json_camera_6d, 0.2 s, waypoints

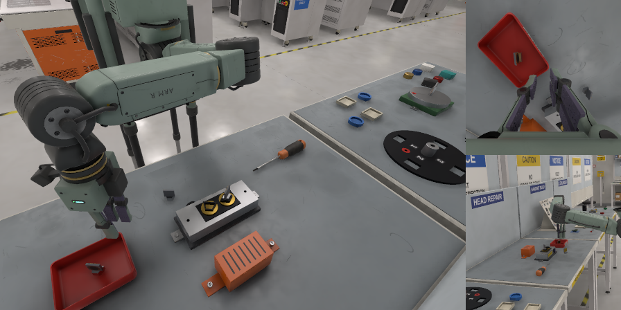R -225 129 458, -4 74 67, 3 -67 74, 24. Base. Camera 499, 4 -74 -67
{"arm": {"position": [-0.225, 0.129, 0.458], "rotation": [-0.999, -0.049, -0.005, 0.029, -0.668, 0.743], "gripper": 0.024}, "base": [0.000, 0.000, 0.000]}

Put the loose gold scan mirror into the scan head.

{"arm": {"position": [-0.191, 0.090, 0.503], "rotation": [-0.999, -0.039, -0.019, 0.012, -0.675, 0.738], "gripper": 0.024}, "base": [0.000, 0.000, 0.000]}
